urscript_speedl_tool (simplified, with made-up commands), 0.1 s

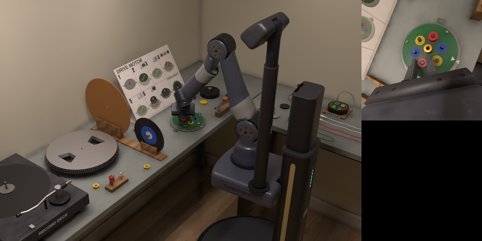R 9 1216 2053, 1 82 57, 100 0 -1, 24. Base. Camera 1261, 0 51 86, 100 0 0

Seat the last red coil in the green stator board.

speedl(in_tool([-0.013, -0.004, 0.019, 0.00, 0.00, 0.00]), a=5)
rq_move(219)
set_base([0.000, 0.000, 0.00])
